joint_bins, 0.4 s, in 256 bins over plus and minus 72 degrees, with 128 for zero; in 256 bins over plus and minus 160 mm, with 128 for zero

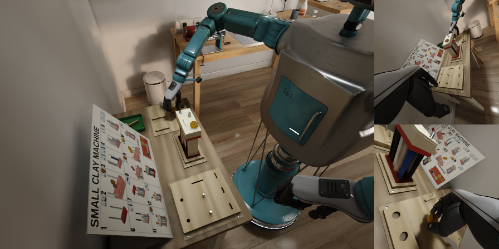R joints 107 71 -125 108 68 -29 25, 500 -333 67, 0 0 -100, 91 41 0, 20, tips 15 29 124, 24 63 126, 6 64 125. L joints 100 85 -77 129 100 -64 -1, 400 280 253, 0 0 -100, -69 72 0, 35, tips 15 -12 125, 15 -81 126, 7 -43 74. Torso joints 283. Base. Camera 658 340 667, -22 -65 -72, -94 35 -3

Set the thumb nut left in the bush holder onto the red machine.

124 121 150 114 200 104 28 14 128 128 128 128 128 128 128 128 128 128 128 128 128 128 128 128 94 128 128 128 128 128 128 128 128 128 128 128 128 128
